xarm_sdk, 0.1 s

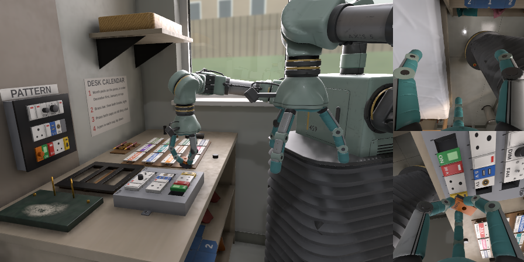R 502 -141 107, -1 -1 -100, 28 -96 1, 22, tips 0 -16 146, 17 10 146, -17 11 146. L 360 221 228, 0 0 -100, 0 -100 0, 142, tips 0 82 147, 71 -41 147, -71 -41 147. Base. Camera 666 627 398, -24 -94 -24, -97 26 -3
right.set_servo_cartesian([501.7, -141.2, 106.7, 179.7, 0.5, 16.5])
right.set_gripper_position(130)
right.move_thumb(0.0, -16.4, 146.1)
right.move_index(17.4, 9.5, 146.1)
right.move_middle(-17.3, 10.7, 146.0)
left.set_servo_cartesian([359.9, 221.1, 227.8, -179.9, 0.1, 0.1])
left.set_gripper_position(850)
left.move_thumb(0.0, 82.0, 146.6)
left.move_index(71.1, -41.0, 146.5)
left.move_middle(-71.1, -41.0, 146.5)
base.move(0.0, 0.0, 0.0)

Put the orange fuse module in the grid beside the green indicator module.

right.set_servo_cartesian([537.5, -63.1, 105.4, 179.9, 0.2, 47.5])
right.set_gripper_position(42)
right.move_thumb(0.0, -8.9, 142.7)
right.move_index(5.4, 5.5, 141.1)
right.move_middle(-6.3, 4.7, 141.0)
left.set_servo_cartesian([359.8, 221.3, 227.8, -179.9, 0.1, 0.1])
